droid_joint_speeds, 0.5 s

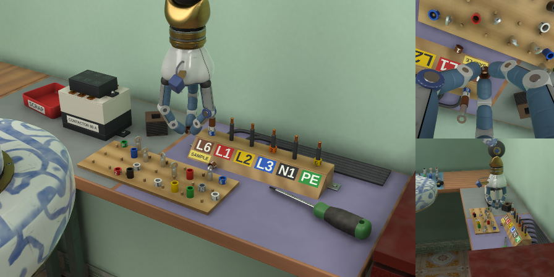R joints -1 40 0 110 0 30 -88, 499 12 801, 0 0 -100, 2 100 0, 11, tips 0 -14 146, 12 7 147, -12 6 147. Torso joints 520. Base. Camera -151 -544 1243, 69 54 -48, 62 -78 1

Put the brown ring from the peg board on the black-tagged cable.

[0.22, 0.15, -0.14, -0.43, 0.16, 0.30, 0.25, 0.94, 0.000, 0.000, 0.000, 0.000, 0.000, 0.000, 0.000, 0.000, 0.000, 0.000, 0.000, 0.000, 0.000]
